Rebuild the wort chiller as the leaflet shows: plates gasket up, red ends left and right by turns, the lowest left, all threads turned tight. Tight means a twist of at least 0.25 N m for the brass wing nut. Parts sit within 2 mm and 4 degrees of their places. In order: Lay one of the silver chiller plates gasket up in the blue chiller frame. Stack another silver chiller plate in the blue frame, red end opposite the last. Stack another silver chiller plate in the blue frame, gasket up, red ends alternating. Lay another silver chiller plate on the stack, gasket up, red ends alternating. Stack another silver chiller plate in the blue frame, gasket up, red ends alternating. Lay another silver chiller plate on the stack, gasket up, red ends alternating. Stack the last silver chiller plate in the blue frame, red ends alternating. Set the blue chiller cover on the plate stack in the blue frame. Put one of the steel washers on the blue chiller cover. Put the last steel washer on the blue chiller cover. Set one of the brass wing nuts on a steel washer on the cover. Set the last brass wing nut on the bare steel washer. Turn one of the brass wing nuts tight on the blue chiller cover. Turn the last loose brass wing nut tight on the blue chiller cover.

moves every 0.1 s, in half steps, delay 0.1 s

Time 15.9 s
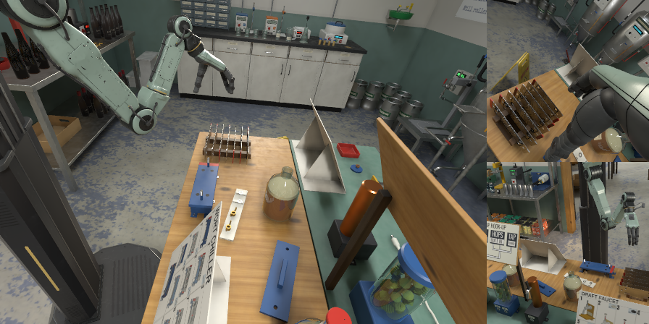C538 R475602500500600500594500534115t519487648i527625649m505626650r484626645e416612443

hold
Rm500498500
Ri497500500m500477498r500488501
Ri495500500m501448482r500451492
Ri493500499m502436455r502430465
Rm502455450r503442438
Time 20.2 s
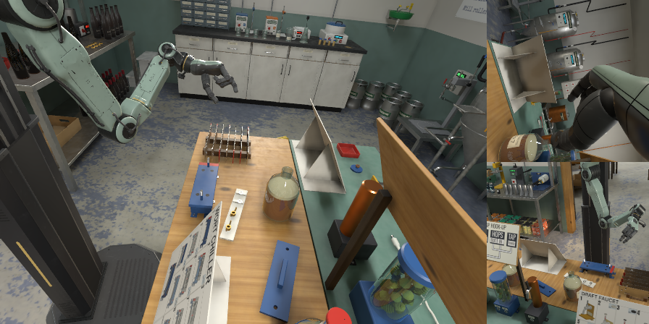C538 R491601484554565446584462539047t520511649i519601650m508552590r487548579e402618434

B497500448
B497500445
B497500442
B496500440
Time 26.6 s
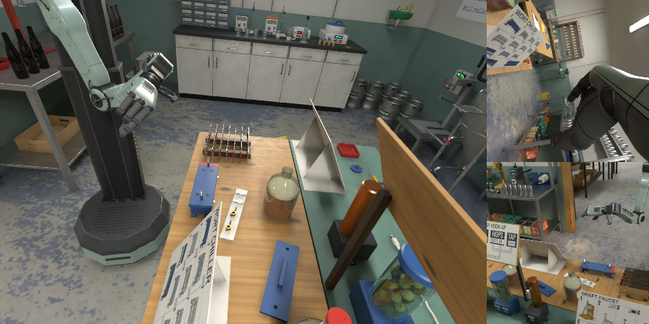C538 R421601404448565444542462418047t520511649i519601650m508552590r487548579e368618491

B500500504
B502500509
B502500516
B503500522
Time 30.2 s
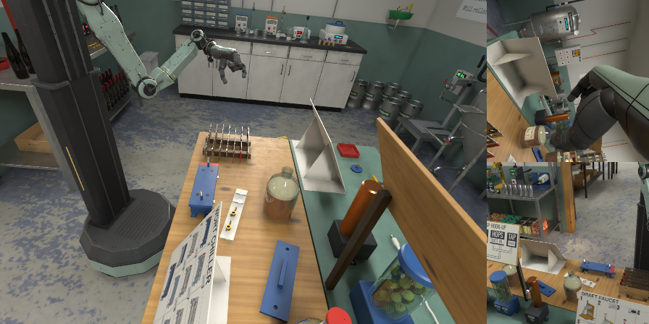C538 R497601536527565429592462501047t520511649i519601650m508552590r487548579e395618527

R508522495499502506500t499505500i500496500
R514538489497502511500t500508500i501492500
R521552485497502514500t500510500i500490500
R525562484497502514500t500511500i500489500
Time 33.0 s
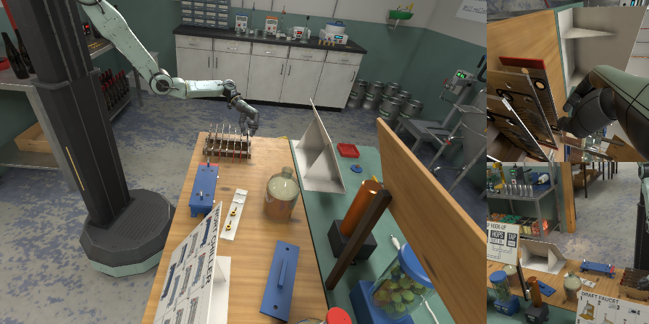C538 R519666520499563422600500498004t519539649i521572650m508552590r486548580e413610526

R496526500
R497524499t500503500i500498500
R500518500t500506500i501495500
R500512500t501505500i501494500
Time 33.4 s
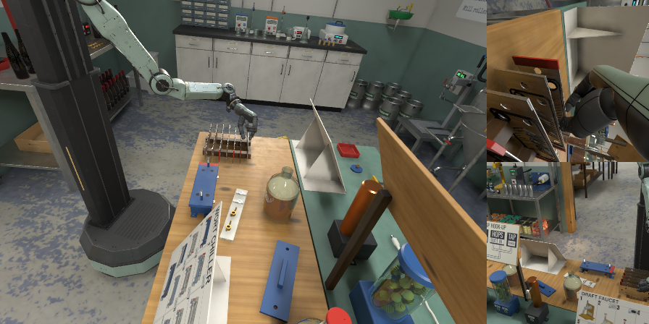C538 R518670520499563422600500498002t519541649i521572650m508552590r486548580e414610526

R497506499t501504500i500499500
R497504499t501504500
Rt501504500i500500499
Rt501502499i501493498r500500499
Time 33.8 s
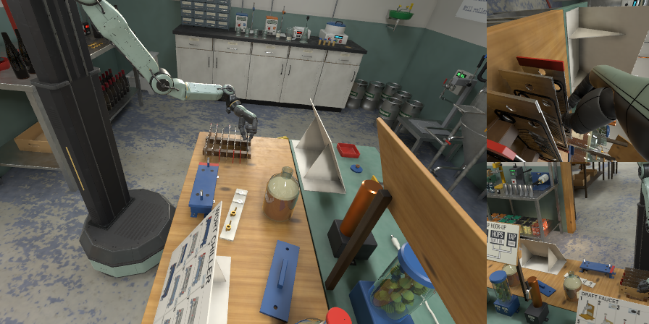C538 R518672521498563422600500498000t519548648i521571651m508552590r486548580e414610526

Rt502511495i503482494m500500497r500500497
R499496498t503521490i505472489m500499496r500500496
R497488499t504527487i507466484r500500496
R498474501i506468485m500500496r500500496
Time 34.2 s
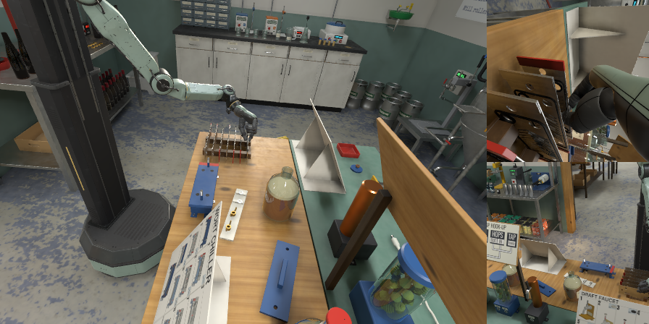C538 R518672520499563422600500498000t520551647i522568650m508552587r487548577e414610526

R499458498m500500496r500500497
R501448490500502504500m500500496r500501497
R508442479502502511500m500500496r500501497
R517440459503502517500m500500496r500501497
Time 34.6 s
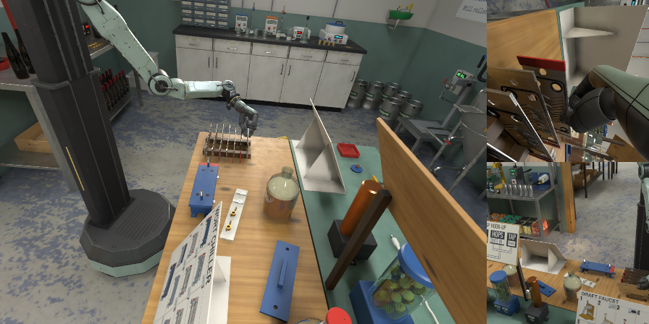C538 R519662519497563423600502498000t519552647i522567650m508552582r486549572e413611525

R520442438503504524500
R515444425505504530500m500501497r500501497
R504448420504504533500
R488458420502502534500
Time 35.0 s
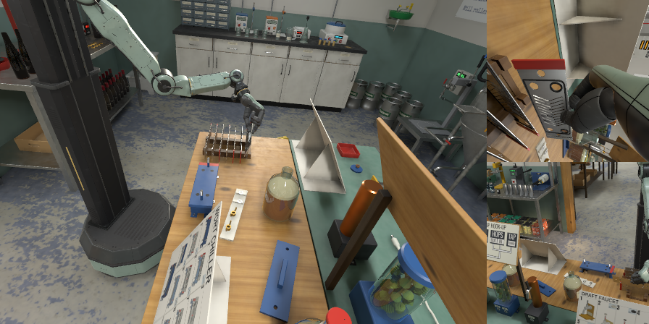C538 R521650505483564425598522496000t519552647i522567650m508553578r486550569e421607519

R476466420501500535500m500501498r500502499
R464476423499498536500
R455486424498498534500
R448496424498498534500
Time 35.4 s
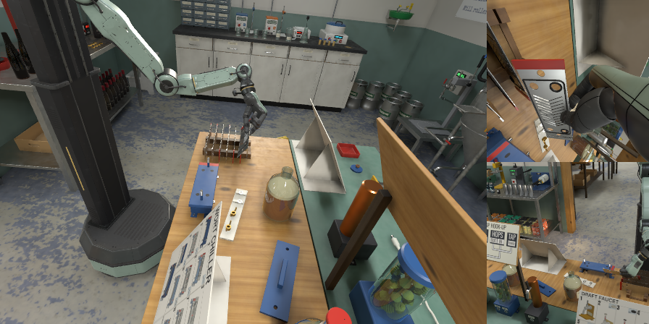C538 R514643487467557425588547497000t519552647i522567650m508554576r486552567e424606512

R441502424496498535500
R439510425496498535500
R439516425496500535500
R439524425496500535500
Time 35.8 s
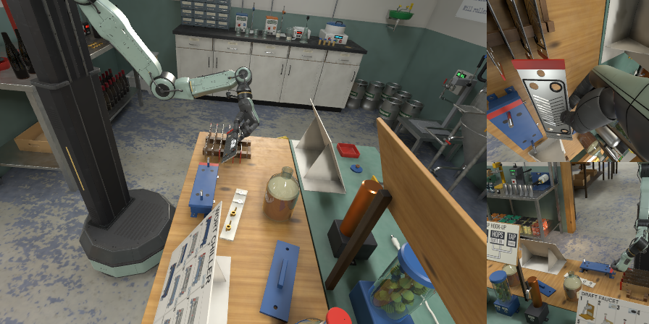C538 R503644472457547423575566498000t519552647i522567650m508554575r486552567e423608507

R442528426496500535500
R445534423498500534500
R451536422498502534500
R457538423500502533500
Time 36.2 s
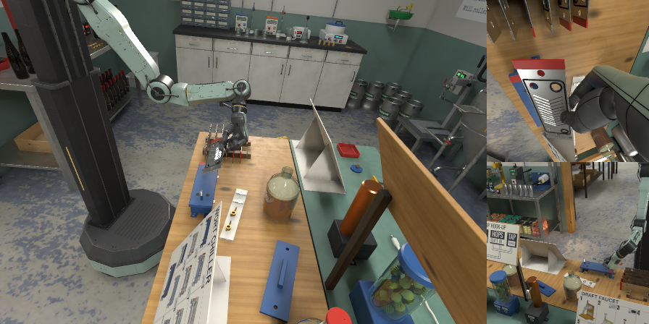C538 R488650453445531422552585497000t519552647i522567650m508554575r486552567e422608499

R466538430500502531500
R476530447500502523500
R487518468500500514500
R495508484
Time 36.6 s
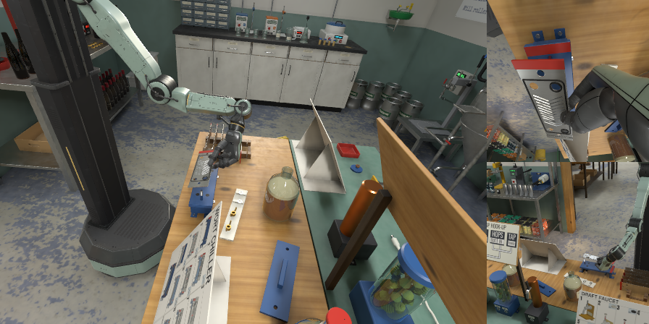C538 R481657440438519424534594496000t519552647i522567650m508554575r486552567e425606494

hold
hold
hold
R501502502501500502500
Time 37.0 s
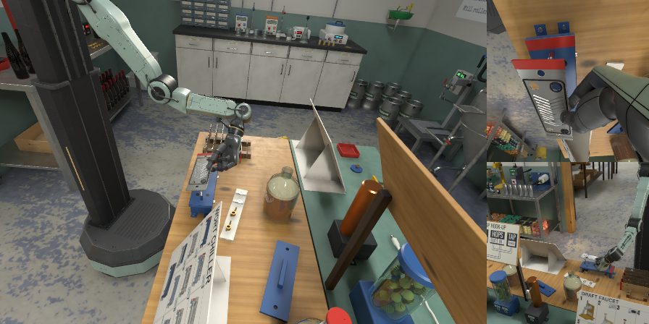C538 R480658438438517423532595495000t519552647i522567650m508554575r486552567e426605493

R501506502502500503500
R502508499506500506500
R502510499506500506500
R503514501506498506500
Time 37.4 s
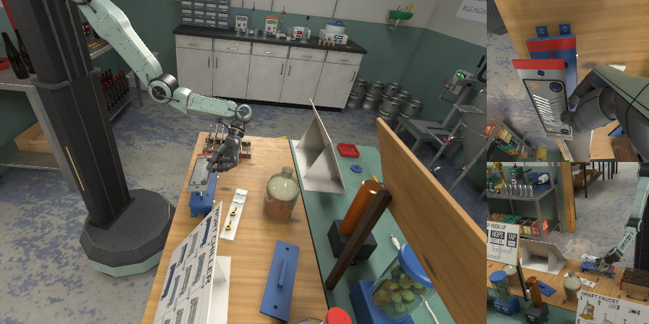C538 R480659438438517424529596498000t519552647i522567650m508554575r486552567e428603493

R500516500506498506500
R502514499
R502514499503500501500
R500514500
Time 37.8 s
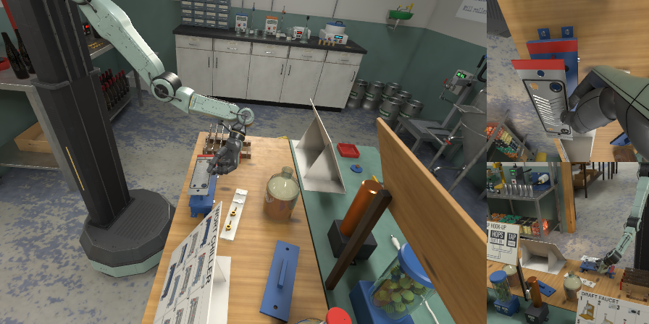C538 R481663438438517424525597501000t519552647i522567650m508554575r486552567e430601492

R498516501t506525488
R500514500
R500512500
hold
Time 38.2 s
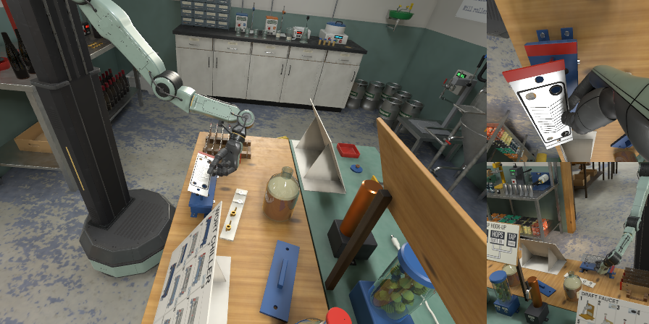C538 R481664438438517424525597501000t517550647i522565650m508554575r486552567e431600492

hold
Rt509527488i505472486
hold
hold
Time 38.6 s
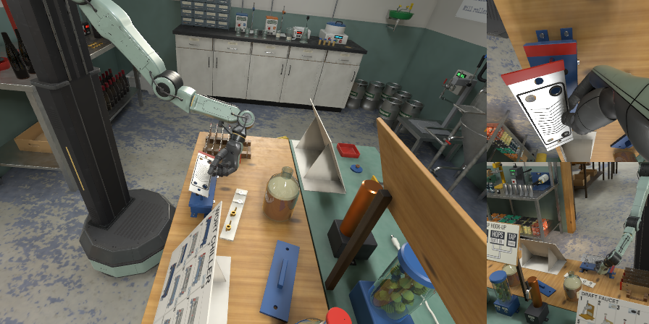C538 R481665438438517424525597501000t516550647i523565650m508554575r486552567e432600492

R497502499
R497496499t510527488
R497488499
R497480499
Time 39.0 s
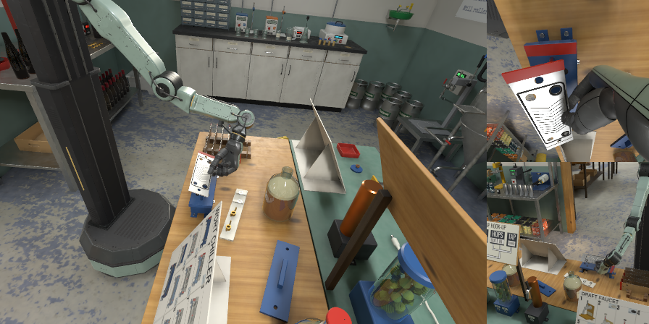C538 R481664438438518424525597502000t518551647i523565650m508554575r486552567e430601492

R498480501t509528487
R500484500
hold
hold
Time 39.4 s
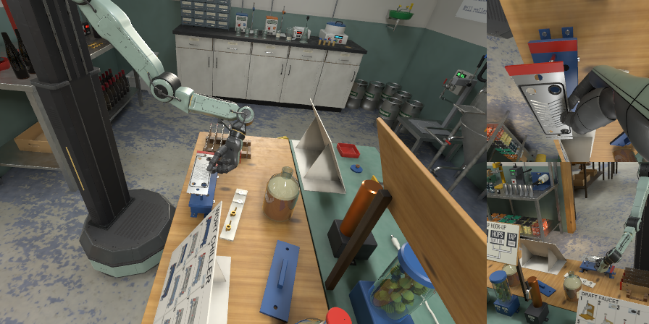C538 R480660438438518424526597502000t519550647i523565650m508554575r486552567e429602492

hold
hold
R500500500498500497500
R500502500497500492500
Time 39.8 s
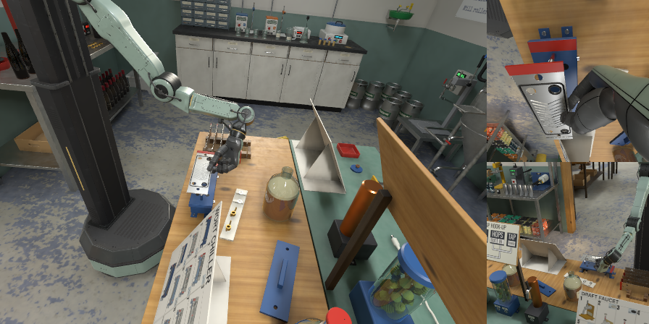C538 R481660438438518424526597502000t519550647i523565650m508554575r486552567e429603492

R500502500496500490500
R500502500496500490500
R500504500498500489500t510528487
R500506500498502489500
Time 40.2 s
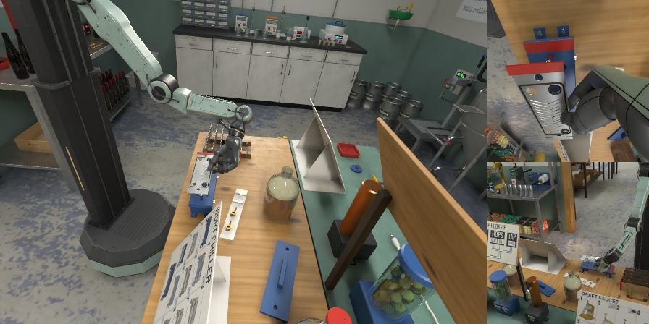C538 R481661437439520423532595500000t519550647i523565650m508554575r486552567e426605493

R500506500496502490500
R500508500
R500512500498500497500
R500514500
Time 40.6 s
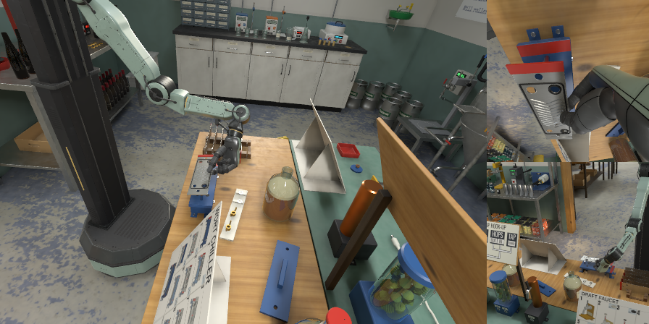C538 R481662437440523424538592498000t519550647i523565650m508554575r486552567e424607493

R498516501
R500516500
R500516500
Rt513528487i504473486
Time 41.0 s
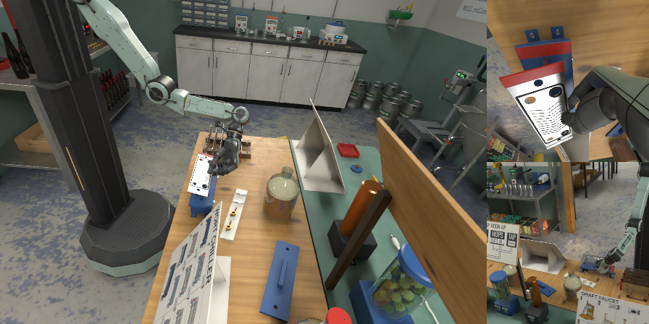C538 R481664438440523423539592496000t517550647i523564650m508554575r486552567e424606493

hold
R497510499
hold
Rt515529487i504474487
R497504499
R497498499
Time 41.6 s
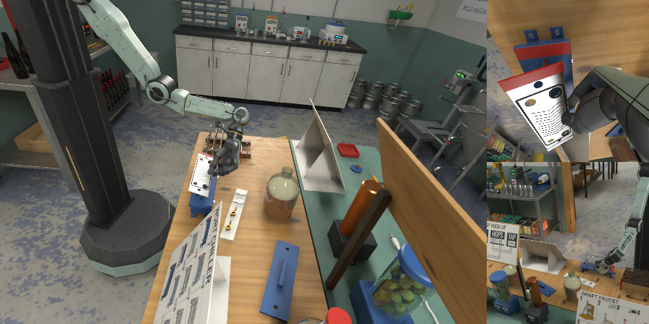C538 R481664438440522423539592496000t517550647i523564649m508554575r486552567e424606493

R497490499
R497482499
R497482499
R498486501t513530486
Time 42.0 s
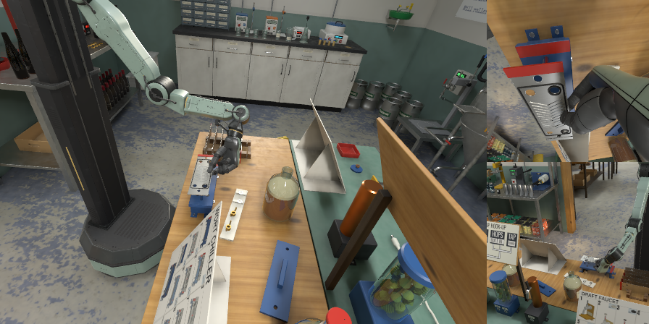C538 R481661438440523423539592497000t520550647i523565650m508554575r486552567e423607493

R500494500500500500500
hold
hold
hold
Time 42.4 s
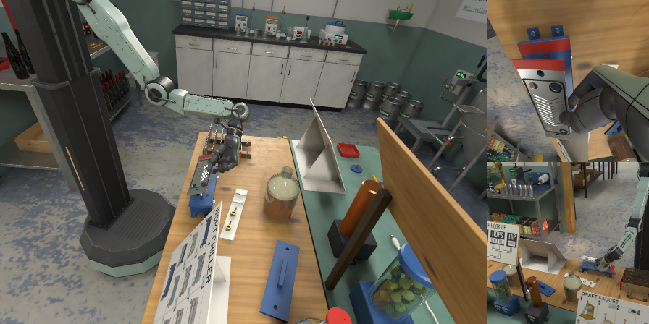C538 R481660438440524424539592497000t521550648i523565650m508554575r486552567e423607493

R500500500501500502500
R500500500500500504500
R500502500500498507500
R500504500501498509500
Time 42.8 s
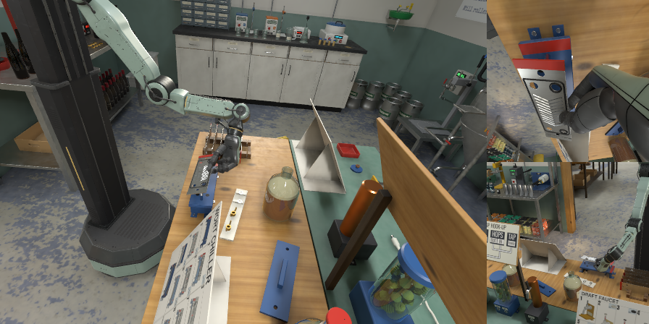C538 R481661437440522423537593498000t521550648i523565650m508554575r486552567e424606493

R500504500502500511500
R500504500503500512500
R500504500503498512500
R500504500502498511500
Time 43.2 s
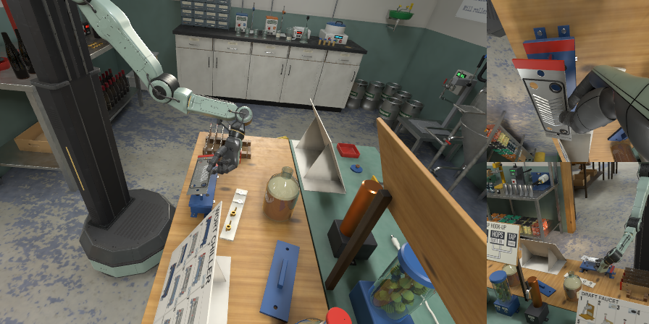C538 R481661437439518423529596500000t521550648i523565650m508554575r486552567e427604493

R500506500502498511500
R501506502503498508500
R501508502501500506500
R500512500500500504500
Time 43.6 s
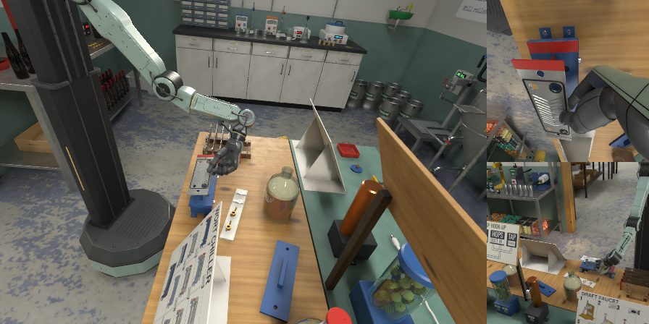C538 R481663438438514423521598501000t521549648i523565650m508554575r486552567e432600492

R500516500t511529486
R498518501
R498516501
R499516498i504476488
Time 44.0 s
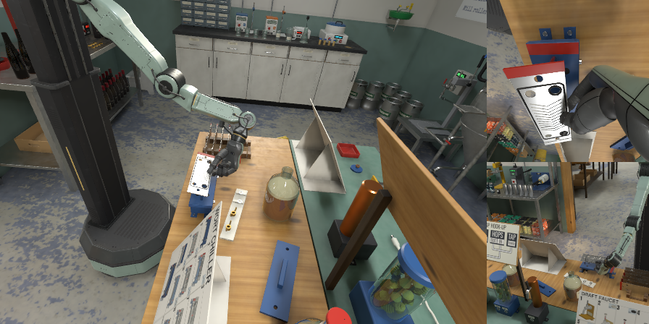C538 R481664438438513423520598501000t519548648i523564649m508554575r486552567e434598492

hold
hold
hold
Rt514531486i504475488
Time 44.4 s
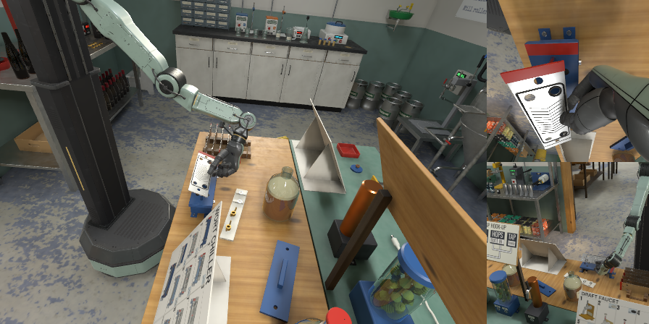C538 R481665438438513422520598501000t519548648i524564649m508554575r486552567e435597492

R497510499
R497506499
R497500499t515531485i505476488
R497490499
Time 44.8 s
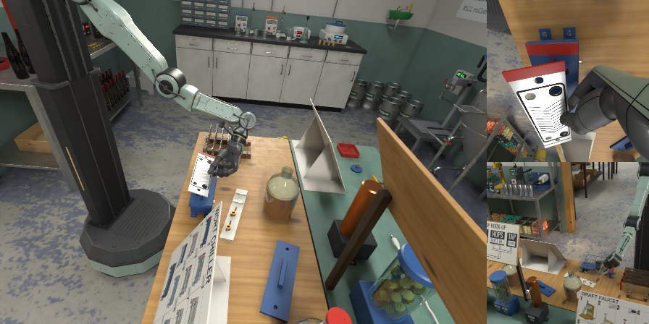C538 R481665438438513422520598501000t518549648i522564649m508554575r486552567e435598492

R497482499
R497482499
R498486501
hold
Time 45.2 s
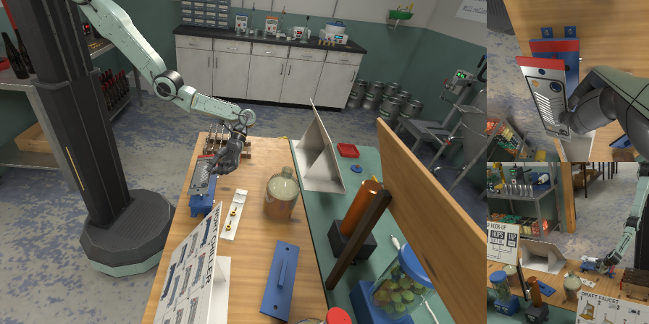C538 R481661438438514423521598502000t524549648i522565649m508554575r486552567e432600492

hold
Rt508531485
hold
R500498500
